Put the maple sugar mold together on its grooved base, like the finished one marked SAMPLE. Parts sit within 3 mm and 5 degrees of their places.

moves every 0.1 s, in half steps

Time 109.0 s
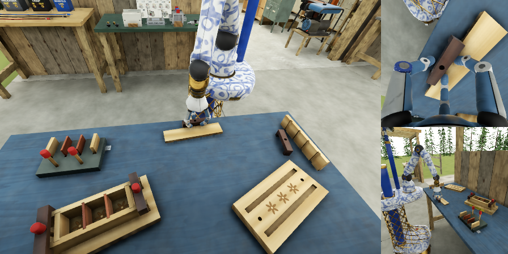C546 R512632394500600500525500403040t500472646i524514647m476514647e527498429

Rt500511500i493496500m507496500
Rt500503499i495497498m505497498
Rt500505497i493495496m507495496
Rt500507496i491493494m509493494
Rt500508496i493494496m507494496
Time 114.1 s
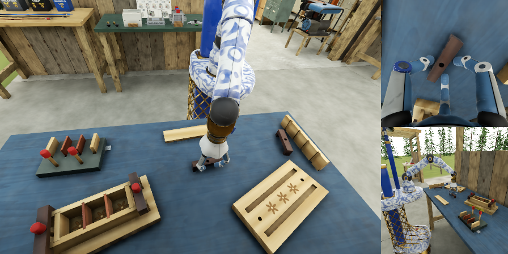C546 R522629341497600505525506403045t500468647i525515646m475516646e536521402

R496448517
R490450539498500499500
R482460563t500498500i503502500m497501500
R475474585498500499500t500492500i507504500m493504500
R471486600497500498500t500487500i512507500m488507500
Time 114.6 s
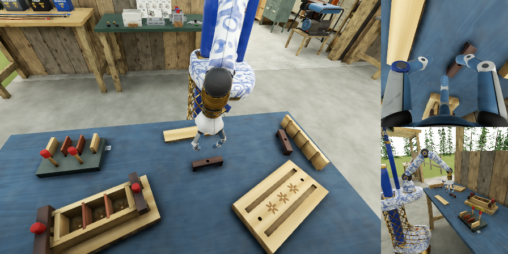C546 R518619357498600502525503403057t500463647i531518647m469518647e534507415

R471496604498500496500t500484500i515508500m485509500
R471506600498500496500t500483500i516509500m484509500
R475516580
R483522562t500493500
R491524538500500500500
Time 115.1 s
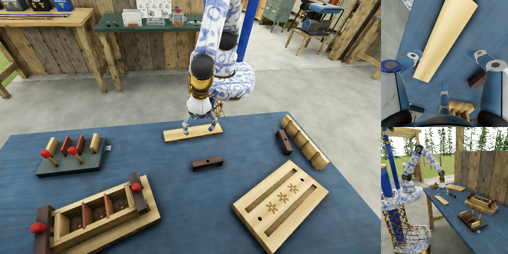C546 R512622379500600500525500403096t500444647i549528647m452528647e530498428

R496520517
R498512506
hold
hold
hold
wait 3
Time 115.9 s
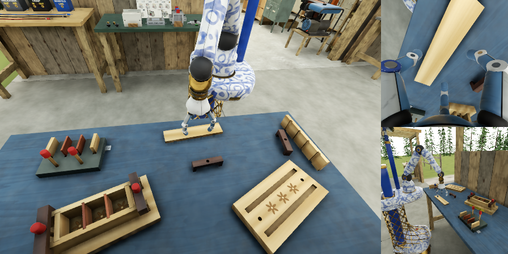C546 R511625380500600500525500403097t500443647i549528647m451528647e530498428

R497510500
R494524501
R493536503
R493540503
R496534502
